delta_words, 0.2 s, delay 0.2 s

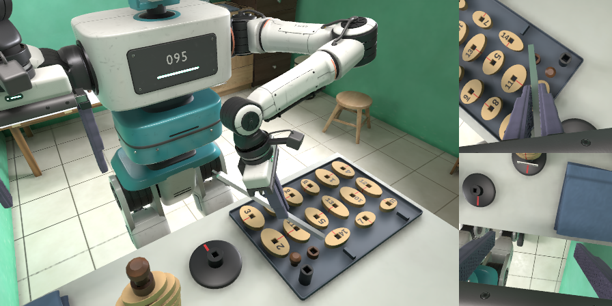R -278 315 356, 0 100 0, -84 0 -54, 128. L 108 518 470, 36 93 -2, -21 6 -98, 11. Base. Camera 672, -1 60 80, 100 2 0

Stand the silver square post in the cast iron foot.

R right 0 L left 53 up 18 near 10 tipaway 4 cw 11 tipleft 12 close 11 B500500500
